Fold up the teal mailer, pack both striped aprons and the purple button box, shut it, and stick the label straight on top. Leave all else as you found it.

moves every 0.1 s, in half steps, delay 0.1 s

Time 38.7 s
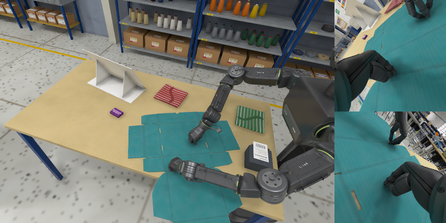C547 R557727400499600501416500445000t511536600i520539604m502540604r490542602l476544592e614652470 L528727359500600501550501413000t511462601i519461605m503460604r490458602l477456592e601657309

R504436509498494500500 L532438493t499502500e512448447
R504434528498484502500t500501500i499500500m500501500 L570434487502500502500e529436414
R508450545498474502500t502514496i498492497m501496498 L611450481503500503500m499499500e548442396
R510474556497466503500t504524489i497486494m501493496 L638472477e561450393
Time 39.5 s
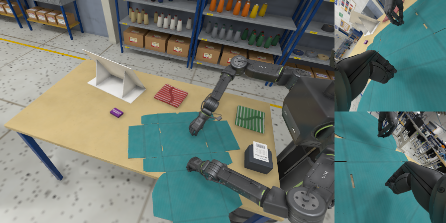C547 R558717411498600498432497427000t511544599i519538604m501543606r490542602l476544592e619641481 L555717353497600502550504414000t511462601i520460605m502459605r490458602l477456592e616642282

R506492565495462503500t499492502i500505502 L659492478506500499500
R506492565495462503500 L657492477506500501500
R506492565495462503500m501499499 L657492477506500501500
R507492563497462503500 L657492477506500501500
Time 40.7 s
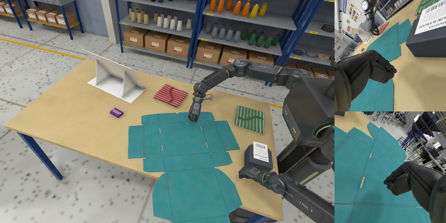C547 R559714434497600491472491404000t512540599i520541605m503542605r490542602l476544592e629652492 L611715345494599510551511415000t511463602i520459605m503458606r490458602l477456592e656641261

hold
Ri501503501
Rt498496501
R502500500 Li499500499
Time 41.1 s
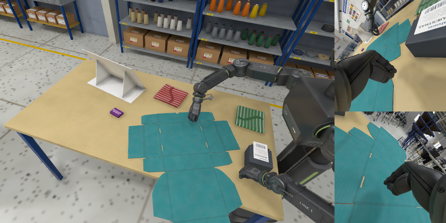C547 R559714434497600492473491404000t512539599i520541605m503542605r490542602l476544592e629652492 L612715345494599510551511415000t511463602i520459605m503458605r490458602l477456592e656640261

hold
R502502500 L502500500
hold
L502500500
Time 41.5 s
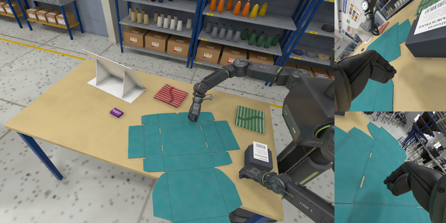C547 R559714434497600492473491404000t512539599i521542606m503542605r490542602l476544592e628652492 L612715345494599510551511415000t510463602i519461605m503458605r490458602l477456592e656640261

hold
hold
Rt499497501 Li501498501
Ri500501500 Lt500506501i502489503m501504496r500502499
Ri500501500 Lt498523504i501474504m502510484r502509490l503505496
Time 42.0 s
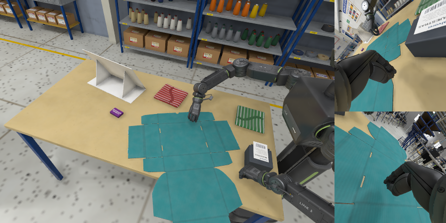C547 R559715434497600492473491404000t512538599i521542606m503541605r490542602l476544592e628653492 L612715345494599510551511415000t511464602i519458606m503459605r490458602l477456592e656641261

Ri500501500 Lt498535503i498462501m502509468r503514472l507513484
Rt499498501i500501500 Lt498537500i496462497m501503466r500507462l507513468
Lt501526498i497477497m500495476r500498467l502506467
Lt502514498i496484496l499498476
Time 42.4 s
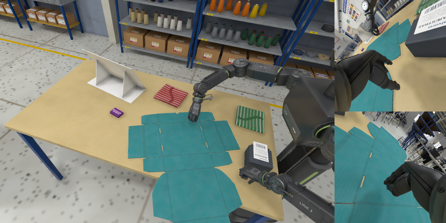C547 R559715434497600492473491404000t511537600i520540605m503541605r490542602l476544592e628653492 L612715345494599510551511415048t509504605i517419607m505466567r491469562l484471562e656641261

Lt502508498
Lm500499499r500499498
Lt501502499i499498499m500500499
Rt499497501i501504501m501499500 Lr500500499l500500499
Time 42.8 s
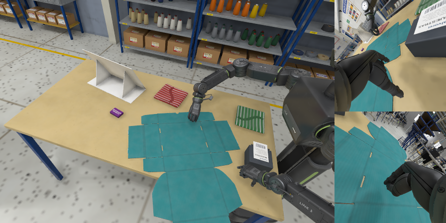C547 R559715434497600492473491404000t511537600i520540605m503541605r490542602l476544592e628653492 L612715345494599510551511415060t511511603i514413604m505464563r491466556l482467551e656641261

Rt499489504i501516504m501494494r500497498l501499499 Lt501500500
Rt498475505i500532504m502490479r502489485l505493494 Li499498499
Rt498460502i497541500m502493465r503487467l508486479 Lt501500501
Rt498465499i495534496m501500468r502494461l506489466
Rt502477497i496521495r500504472l501496469
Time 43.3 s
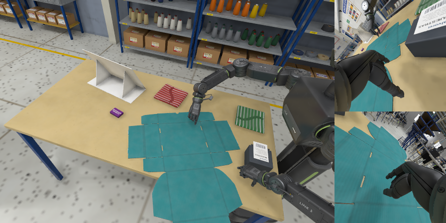C547 R559715434497600492473491404034t509506605i519575608m505532576r492528577l483532577e628653492 L612715345494599510551511415059t512511603i513414605m505464563r491466555l482467550e656641261

Rt503488498i497510497r499505487l499503480
Ri498506498m500501497l499503492
Rm500501497
Ri499501499m500501498r500501499l500500499 B501500499
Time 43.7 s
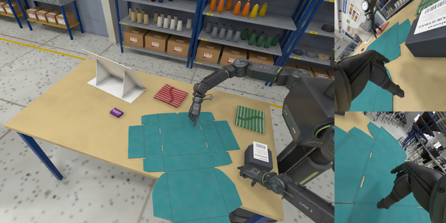C547 R559715434497600492472491404061t512489602i514589604m505536563r492533556l482533551e628653492 L612715345494599510551511415059t512510603i513414605m505464563r491466555l482467550e656641261

Ri499500500 B504501490
Rt501501501i499500500 B512503473
Ri499500500 B520506455
B526507442
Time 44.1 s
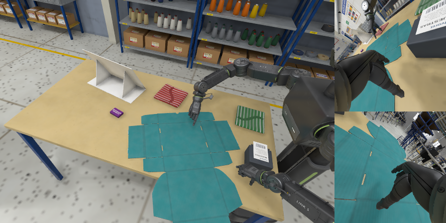C547 R559714440496600492468491406062t512489603i513590604m505536562r492534556l482533550e631653495 L607714349494599510546512412059t513510603i513414605m505464563r491466555l482467550e643641264

B527507437
B526506440
B522506450
B515504467
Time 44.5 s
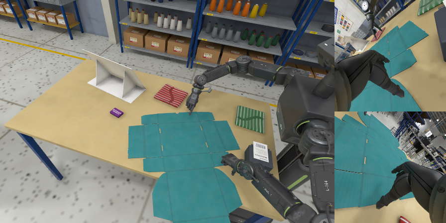C547 R559715464495600492451491413060t513490603i513589604m505536562r492534556l482533550e640653504 L588715365497599511529511405059t513510603i513414605m505464563r491466555l482467550e612640273

B506502485
hold
hold
hold
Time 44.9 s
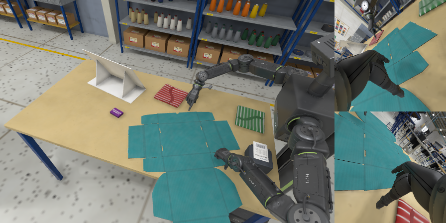C547 R560714467495600493449491415060t513490603i513589604m505536562r492534556l482533550e641652505 L587715367497599511527511404059t513510603i513414605m505464563r491466555l482467550e608640275

hold
hold
hold
hold
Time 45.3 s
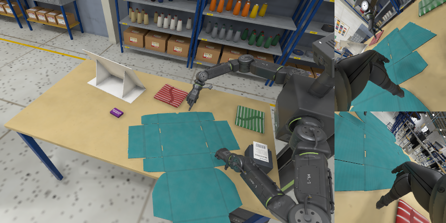C547 R559715467495600493449491415060t513490603i513589604m505536562r492534556l482533550e641653505 L587715367497599511527511404059t513510603i513414605m505464563r491466555l482467550e608641275

hold
hold
hold
hold
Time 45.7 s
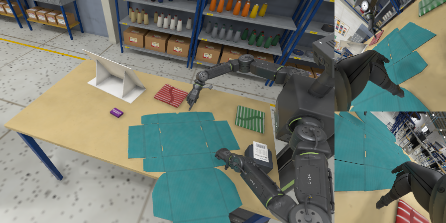C547 R559715467495600493449491415060t513490603i513589604m505536562r492534556l482533550e641653505 L587715367497599511527511404059t513510603i513414605m505464563r491466555l482467550e608641275

hold
R501524494t500505501i500495501 L502522502t500491500i500506499
R500548490500498500500t500509500i500490499 L501546506t500488496i500512492
R499564487t500511495i500489495 L500564508t500485490i500512490
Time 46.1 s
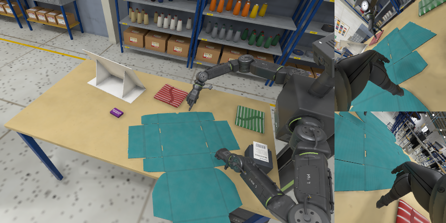C547 R559717466495600493449491415052t513495604i513583605m505536562r492534556l482533550e641654504 L587717367497599511527511404047t513502603i513422604m505464563r491466555l482467550e606641276

R500564490t500512488i500488488 L500564508t500488487i500510487
R502544492t500511487i500489488 L501546506t501492495i500502499
R503526497t500507495i500497498 Lt500491499i501509498m500500498r500500498l501499498
Rt500509499i501492499m500500498r500500498l500500498 Lt500498498i500502498m501500500r501500500l501500500
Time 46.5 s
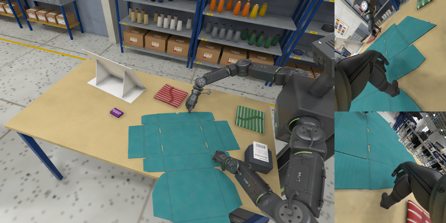C547 R559726465495600493449491414031t513509593i513570595m505536562r492534555l482533550e639659501 L586726369497599511527511404026t513488594i513434595m505464562r491466554l482467549e601644279

R502502498t500502498i500499498m500501500r500499500l500500499 Lt500496498i501505498m500500499r500500499l500500499
Rt500505498i501494497m500500499r500500499 Lt501488495i502511494m500500498r500500498l500500498
Rt501512496i502487494m500500498r500500498l500501498 Lt500502499i500498499m500500501r500500501l500500501
Rt500498499i500502499m500500501r500500501l500500501 Ll500500501
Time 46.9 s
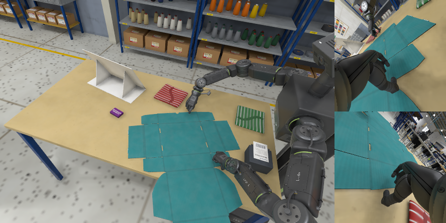C547 R559726465495600493449491414020t513516591i514561591m505537561r492534554l482533549e639659501 L586726369497599511527511404017t514481590i515441590m505464561r492466554l482467549e601645279

Lt499508500
Li499497500
R502496500
hold
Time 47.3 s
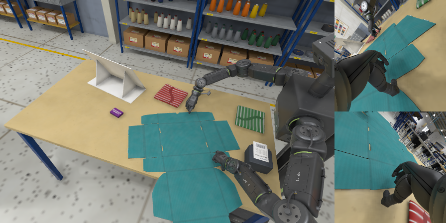C547 R559726465495600493449491414028t513511591i513567591m505537562r492534556l482533550e639659501 L586726369497599511527511404028t513489590i513432591m505464563r492466556l482467550e601645279

hold
hold
hold
R502510498 L502512502
R503522497 L502522502
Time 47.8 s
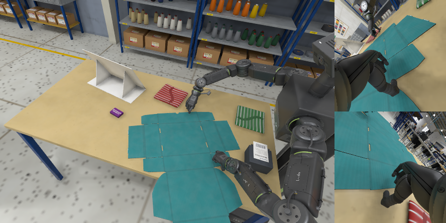C547 R559726465495600493449491414028t513511591i513568591m505537563r492534556l482533550e639659501 L586726369497599511527511404028t513489590i513432591m505464563r492466556l482467550e601645279

R503526497 L501526504
R503522495 L501522506
R504514493 L500514508
R505506489 L501506513
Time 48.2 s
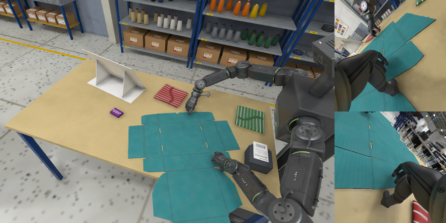C547 R559730464495600493449491414028t513511591i513568591m505537563r492534556l482533550e639661500 L586730369497599511527511404028t513489590i513432591m505464563r492466556l482467550e599647281

R504502482 L502500517
R504500480e494494499 L502498521
R504498482 L500498516
hold
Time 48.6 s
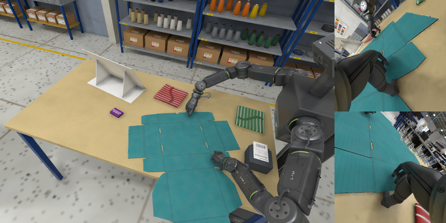C547 R559730462495600493449491414030t512510591i513568591m505537563r492534556l482533550e638661500 L586730372497599511527511404030t512490591i513432591m505464563r492466556l482467550e597648282

L501500506500500500500
Rt503502499 Lt501498500
Rt504503499 Lt501497500
Lt501496499
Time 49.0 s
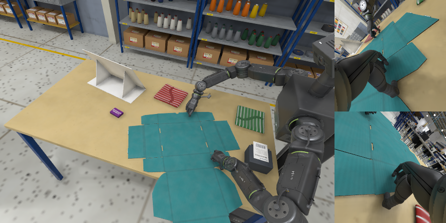C547 R560730462495600493450492414030t510509591i513568591m505537563r492534556l482533550e638661500 L586730372497599510527510404030t513491591i513432591m505464563r492466556l482467550e596648283

hold
R501498494t505504498 L501500504
R501496494t506504498 L501498504t501495499
R501494494 L501496504
R504494493498502500500t507504498 L499494504
R507494487498506500500 L487494495t501495498
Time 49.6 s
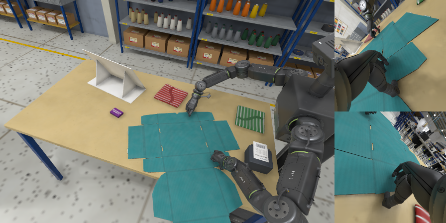C547 R559729462495600493450492414029t510511591i513568591m505537563r492534556l482533550e638660500 L586730372497599510527510404030t513491592i513432591m505464563r492466556l482467550e597648282

R515496479500510500500 L469496483t500494498
R521496472500514500500t508503497 L453496471500498500500
R526498467500518500500 L440496464t498493497
R529498461498520500500 L435498461
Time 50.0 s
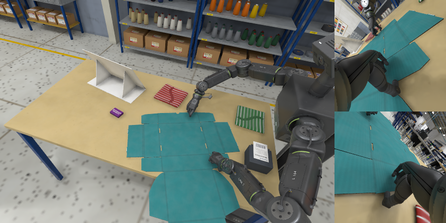C547 R562729459495600494444492418028t511511591i513568591m505537563r492534556l482533550e640659502 L579729367498600510528510404030t514491592i513432591m505464563r492466556l482467550e598645281

R532498456498520500500t508503497 L431498460502498502500t498492496
R531498452498520500500t509503497 L428496457502498502500e503484497
R532498448498520500500 L428496457t499492496e502490498
R533500444498522500500 L427496459t500492495e505496497
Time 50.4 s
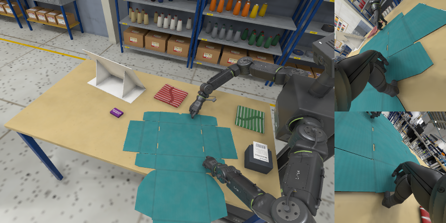C547 R566729454494600494437492423028t511511591i513568591m505537563r492534556l482533550e642656504 L570730360497600509528510404029t512490592i513432591m505464563r492466556l482467550e599642280

R534498440498522500500t509503497 L427496459
R537498436498522500500e479462495 L429494462t502493495
R538496431498520500500e487484495 L429494462
R536496428498520500500t510503496e501518496 L431496462t504494495
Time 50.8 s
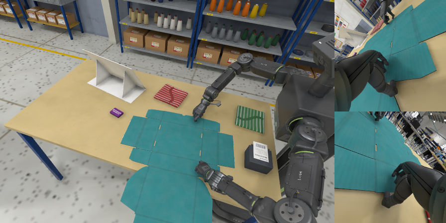C547 R571729447494600495429492430029t512511591i513568591m505537563r492534556l482533550e640650505 L559729353497600510528510404028t509489591i513432591m505464563r492466556l482467550e600642279

R532496431498520502500e513546497 L434496465t505494495
R522496447498518502500e515546497 L452498477t506495495
Lt507495495
Lt508496495
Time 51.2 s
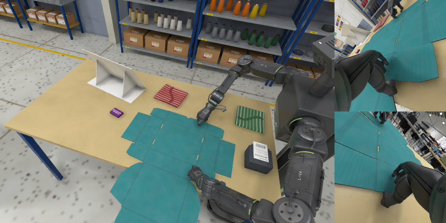C547 R575729439494600495423492437029t514511591i513568591m505537563r492534556l482533550e642655505 L550729347497599510528510405027t509487590i513432591m505464563r492466556l482467550e599643280

R501496486498504502500
Lt508497496
Rt507504495 Lt508497496
hold
R502496484 L502498509t508498496
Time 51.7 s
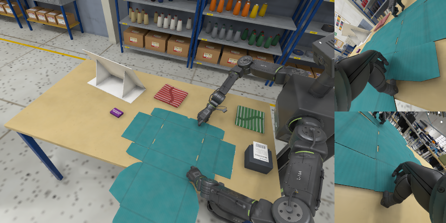C547 R575729439493600495423492437029t514511591i513568591m505537563r492534556l482533550e643656505 L550729347497599510528510404027t511487590i513432591m505464563r492466556l482467550e599643280

R508496465498504502500t506504495 L484498497502500500500t509498496
R517496440498508502500 L463498484502502500500
R526496420498512500500 L447498472
R528496410500514502500 L439498468500502498500
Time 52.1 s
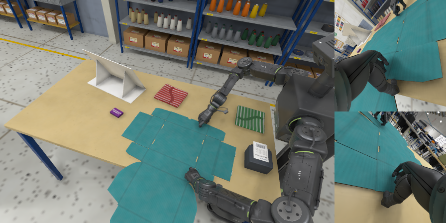C547 R577729434493600495421492439028t513511591i513568591m505537563r492534556l482533550e643660504 L545729344497599510526511404028t513488590i513432591m505464563r492466556l482467550e598643281

R529496408500516502500t506504495 L437498468500502498500t507498496
R529496406498516502500 L439498470500502500500
R527494406498518502500t505503496 L444498473t508498496
R525494405498518502500t505503496 L448498476
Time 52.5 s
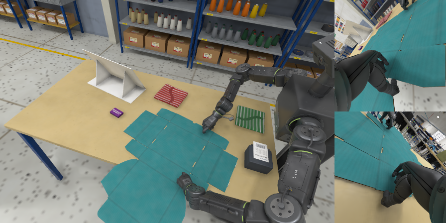C547 R582730421493600496417492445028t513512590i513568591m505537563r492534556l482533550e642669499 L535729337497599510525511404028t513488590i513432591m505464563r492466556l482467550e594645284

R525494407498518502500e470552442 L450498477500500500500
R523494407500518502500 L451498479t508499496
R523496407500520502500t504503496 L455498482
R525496407500520502500 L458498485e476522525
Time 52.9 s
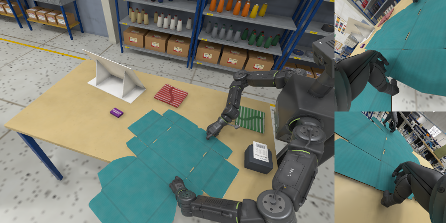C547 R586729408493600496413492452028t514512590i513568591m505537563r492534556l482533550e638676491 L527729332497599510524511403027t512488590i513432591m505464563r492466556l482467550e590647288

R525496407498520502500t504502496 L462498487e480526524
R524494409498518502500 L463498490e482530525
R524494409500518502500 L465500492t510500497e482530527
R523496413500518502500t503502496 L468500495e482528527
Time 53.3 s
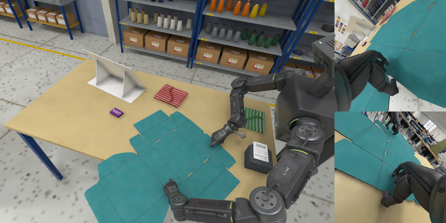C547 R591729394492600497408491461028t514511590i513568591m505537563r492534556l482533550e635684480 L519729329497599510523511403027t512487590i513432591m505464563r492466556l482467550e587651292

R516496436t503502497 L480500500e487522520
R509496459t502502497 L491500502t511501497
hold
R500496492
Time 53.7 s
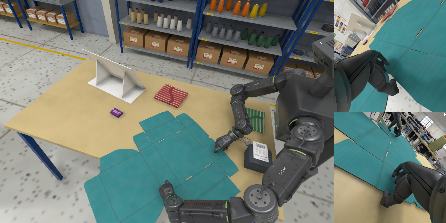C547 R593729387492600497407491465028t514511590i513568591m505537563r492534556l482533550e634688472 L516729328497599510524511403027t512487590i513432591m505464563r492466556l482467550e585654294

Rt501502497 Lt510502497
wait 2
R495498497 L505500503t510502497
R497498497500500500500 L502500498500496500500
R507490504 L492492490
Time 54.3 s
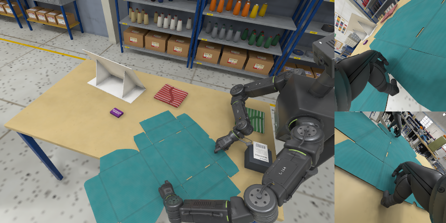C547 R593729387492600497407491465029t514511590i513568591m505537563r492534556l482533550e634688472 L516729327497599510524510403027t513488590i513432591m505464563r492466556l482467550e585654294

R519478515t501502497 L483478486t509503497
R521450527500500500500 L487450483t506503497
R509428541500496500500 L502426484502496500500
R479432567500490500500t499497500e495446567 L540430484502494500500t495501500
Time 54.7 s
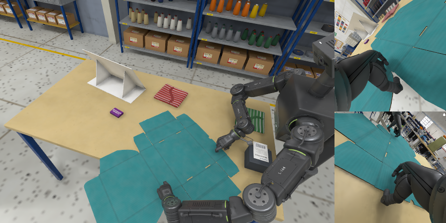C547 R595724390492600497407491464025t515515589i513568591m505537563r492534556l482533550e634686475 L514724325497599510525511404028t521488590i513432591m505464563r492466556l482467550e586652294

R448452589500484500500t498496501e502430584 L580450489504492501500t493501500
R423474608500480500500e512422593 L612472492504490501500t493501500
R410484617500478500500e517420588 L628482494504490501500
R406488620500478500500e518420578 L634486495504490501500t498500500
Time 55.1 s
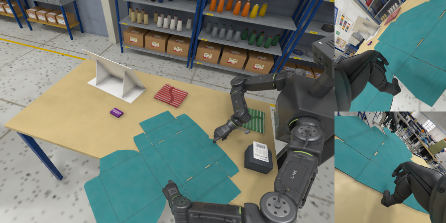C547 R587718402492600496410492457028t513512590i513568591m505537563r492534556l482533550e635675488 L524718323496599511529512405028t514489590i513432591m505464563r492466556l482467550e598644281

R405488622500478500500e516420567 L636490495504490501500
R405488622500478502500e511422554 L636490495506490501500
R405488622498478502500 L636492495506490499500
R405490624498478502500 L636490495506490499500
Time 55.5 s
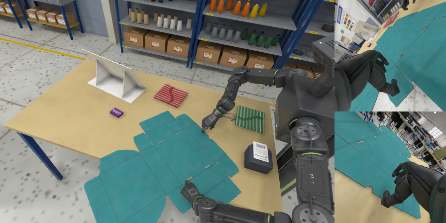C547 R572717420493600496416492446028t513511590i513568591m505537563r492534556l482533550e637663498 L545717323494599513534514407028t513489590i513432591m505464563r492466556l482467550e613635273

R403490624498478502500 L636492495504490499500e596454472
R403488624500478502500 L636492495504490501500e606466476
R401486624500478502500 L636492495504490501500e619480479
R401486624502478502500 L636492495506490501500e628488485
